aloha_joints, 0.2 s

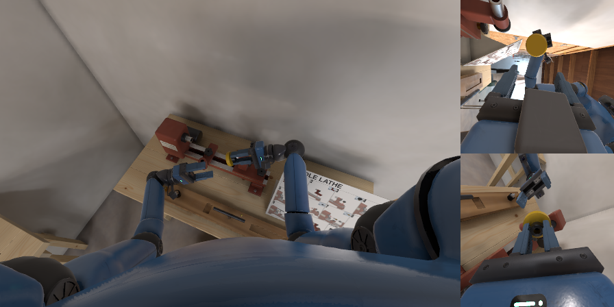R joints 12 -2 102 69 -94 34, 459 -81 1047, 19 91 -36, 47 24 85, 25. L joints 6 8 61 100 -104 -19, 433 37 1023, -6 -97 25, 2 25 97, 78. Torso joints 808. Base. Camera 96 -9 1718, 50 -7 -86, -14 -99 0
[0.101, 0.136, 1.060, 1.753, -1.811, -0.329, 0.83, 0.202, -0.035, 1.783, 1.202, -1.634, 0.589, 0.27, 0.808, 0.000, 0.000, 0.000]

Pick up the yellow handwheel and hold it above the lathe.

[0.101, 0.136, 1.060, 1.753, -1.811, -0.329, 0.83, 0.126, -0.046, 1.731, 1.276, -1.613, 0.478, 0.00, 0.808, 0.000, 0.000, 0.000]
